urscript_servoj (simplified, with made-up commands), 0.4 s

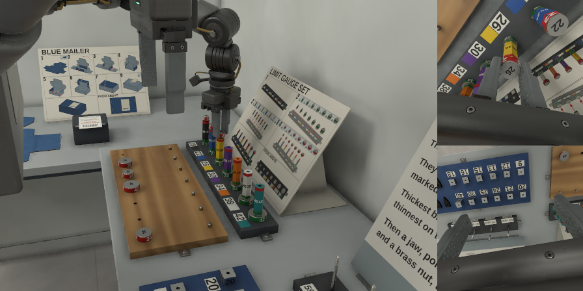R joints 134 27 -89 142 -68 39 -146, 310 -155 386, 0 0 -100, 0 100 0, 110. L joints 95 29 -118 75 -66 11 72, 606 306 108, 1 -1 -100, 91 42 0, 25. Torso joints 843. Base. Camera 172 -652 540, 37 83 -41, 92 -40 3
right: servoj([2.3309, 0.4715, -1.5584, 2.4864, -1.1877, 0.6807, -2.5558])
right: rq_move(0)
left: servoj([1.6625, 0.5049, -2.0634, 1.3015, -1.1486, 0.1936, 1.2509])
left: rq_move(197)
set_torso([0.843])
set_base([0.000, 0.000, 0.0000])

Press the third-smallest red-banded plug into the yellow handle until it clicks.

right: servoj([2.3285, 0.4680, -1.5629, 2.4755, -1.1929, 0.6805, -2.5672])
left: servoj([1.6366, 0.4974, -2.0693, 1.2758, -1.1318, 0.1911, 1.2377])
left: rq_move(255)
set_base([0.000, 0.000, 0.0002])
